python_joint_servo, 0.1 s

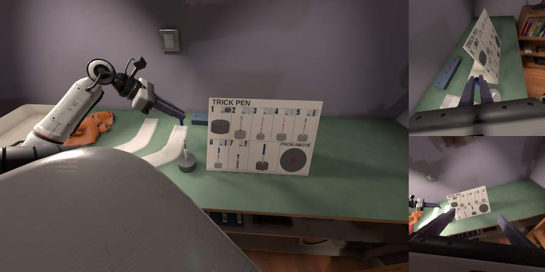R joints 98 59 -33 128 -74 89 59, 366 -139 504, 58 57 -58, 46 -82 -34, 128. L joints -35 52 62 119 -85 79 -29, 384 453 230, 66 -35 -66, -47 -88 0, 14. Torso joints 381. Head 46 43. Camera 127 60 555, 50 53 -68, 72 -69 0
right.servo_j([1.707, 1.029, -0.579, 2.238, -1.291, 1.550, 1.028])
right.gripper.move(0.128)
left.servo_j([-0.603, 0.903, 1.082, 2.078, -1.480, 1.381, -0.514])
left.gripper.move(0.014)
torso.move(0.381)
head.move(0.808, 0.753)

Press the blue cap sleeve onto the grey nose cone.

right.servo_j([1.707, 1.030, -0.578, 2.239, -1.290, 1.550, 1.027])
left.servo_j([-0.610, 0.884, 1.088, 2.111, -1.485, 1.382, -0.501])
left.gripper.move(0.000)
